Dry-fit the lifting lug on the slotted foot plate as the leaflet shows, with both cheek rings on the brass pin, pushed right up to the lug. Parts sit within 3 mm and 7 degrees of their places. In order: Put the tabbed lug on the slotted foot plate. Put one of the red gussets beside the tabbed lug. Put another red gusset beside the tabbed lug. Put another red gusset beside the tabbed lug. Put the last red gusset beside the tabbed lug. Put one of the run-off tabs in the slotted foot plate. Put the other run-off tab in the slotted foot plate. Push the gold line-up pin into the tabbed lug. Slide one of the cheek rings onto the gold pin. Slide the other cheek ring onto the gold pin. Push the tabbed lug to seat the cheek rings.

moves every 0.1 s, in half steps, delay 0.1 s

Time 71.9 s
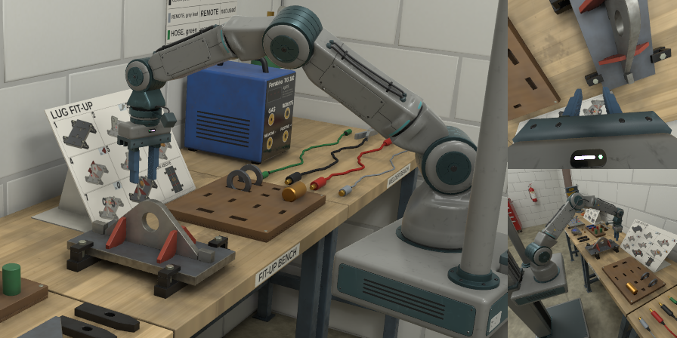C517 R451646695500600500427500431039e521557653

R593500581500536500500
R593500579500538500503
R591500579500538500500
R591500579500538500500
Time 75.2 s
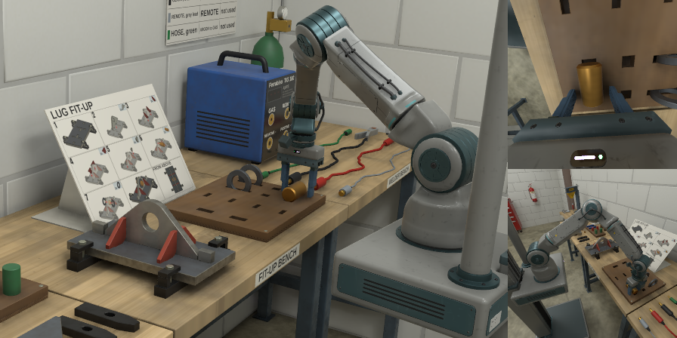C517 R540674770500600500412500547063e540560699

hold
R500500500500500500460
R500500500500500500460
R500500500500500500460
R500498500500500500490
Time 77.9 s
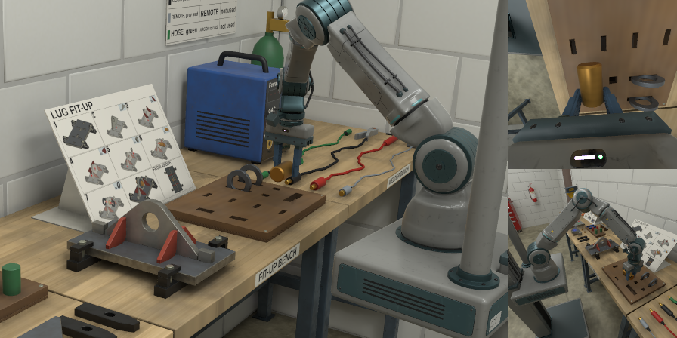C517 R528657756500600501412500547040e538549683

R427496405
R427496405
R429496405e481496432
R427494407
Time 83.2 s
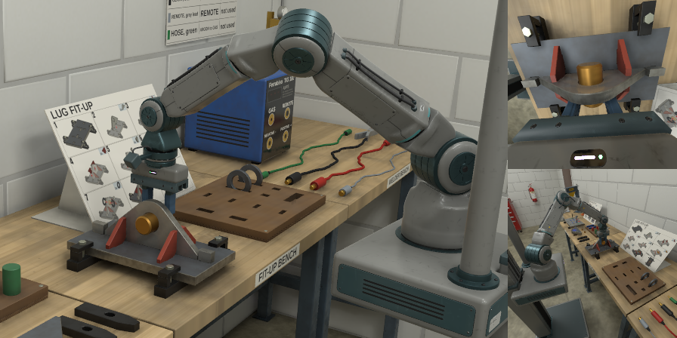C517 R460660665500600500412500547040e524556625

R500500500500500500517
hold
hold
R502500500
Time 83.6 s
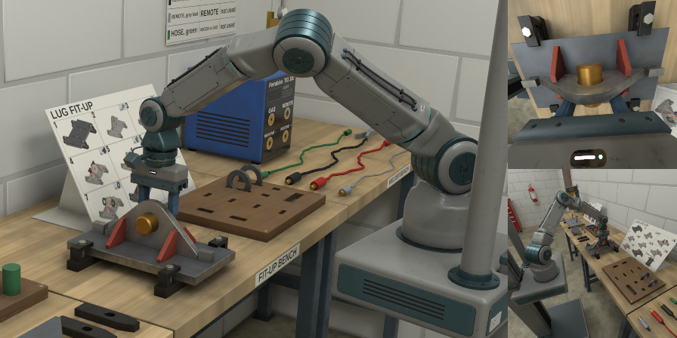C517 R460660665500600500412500547057e524556625

hold
hold
hold
R506496512
R514492524
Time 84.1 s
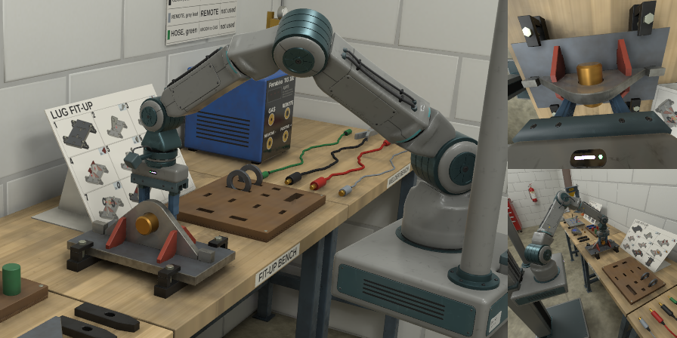C517 R460660665500600500412500547057e524556625

R518488534e504490510
R519486542500500500503
R527486564
R537486590500500500504
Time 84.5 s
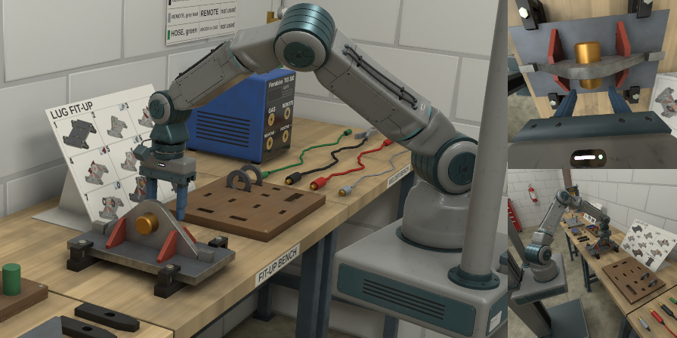C517 R463658672500600500412500547060e525554628

R541490606
R541496612500500500504
R541500614
R541500614500500500504e493508564
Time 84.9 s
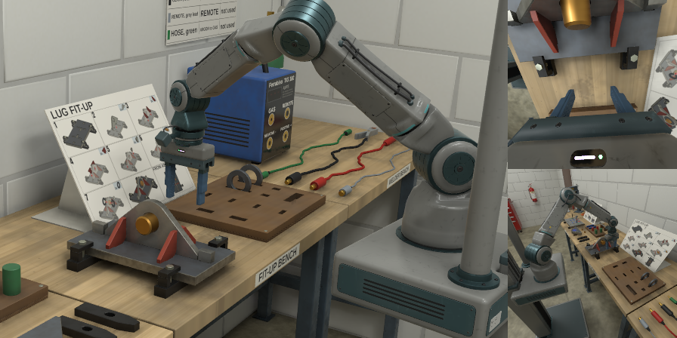C517 R473656696500600500412500547068e526551640

R541500614
R539500614500500500504
R539498614
R541500614502500500504
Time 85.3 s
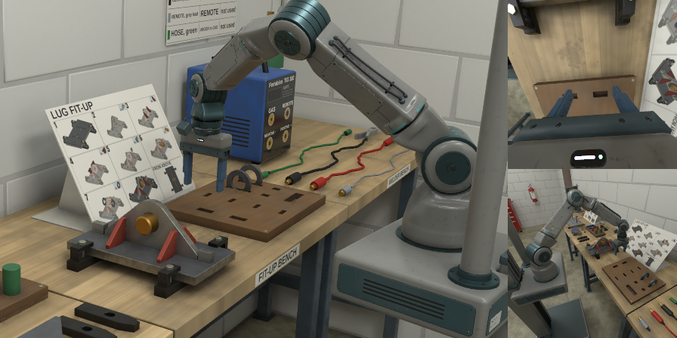C517 R482656721500600500412500547076e525553655

R541500614
R541500614500500500504
R541500614e507532578
R539498614500500500504e509538578
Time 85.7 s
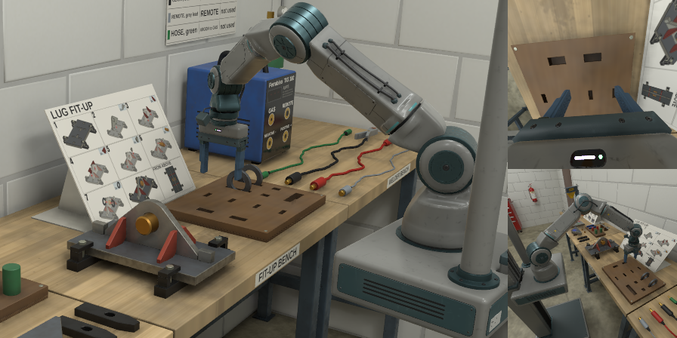C517 R491656746500600500412500547084e526557672

R539500612e515540580
R539502608e521542582
R533506592e521540568
R525510572
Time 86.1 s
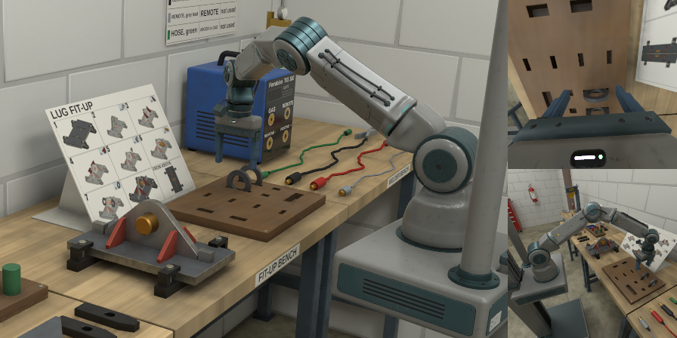C517 R499656767501600499412501547088e529566690

R515516542
R506518518502500502503
R502512504
hold
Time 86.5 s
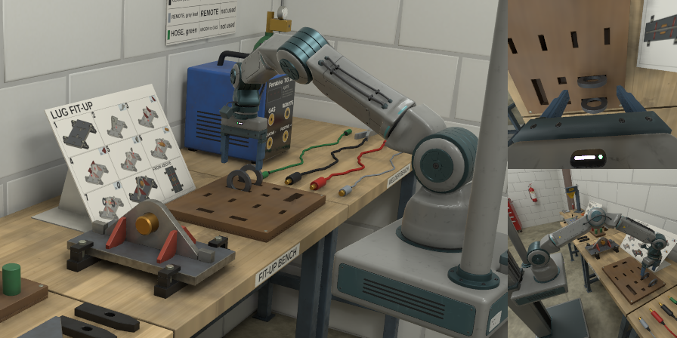C517 R503660777500600500412500547091e532572699

R500500500
hold
hold
hold
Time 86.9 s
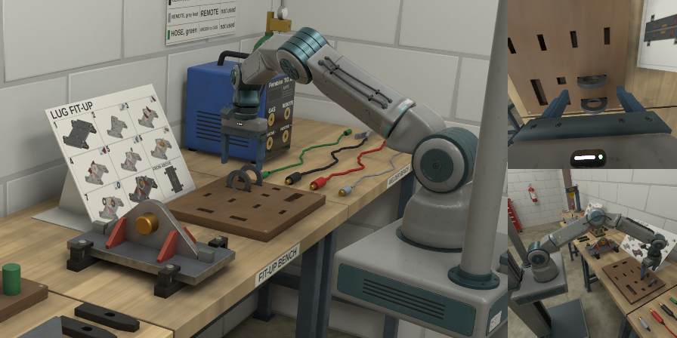C517 R503660777500600500412500547091e532572699

hold
R500514500
R500532500500500498500
R500546500
R500550500
